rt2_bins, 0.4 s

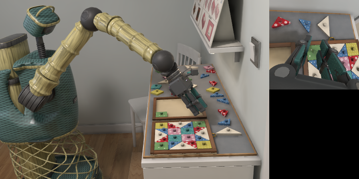R 918 -470 90, 58 -14 -80, -24 -97 0, 25. Base. Camera 905 -1588 629, -19 91 -37, 98 17 -9

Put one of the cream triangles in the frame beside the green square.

0 192 97 126 131 138 125 199 128 128 128
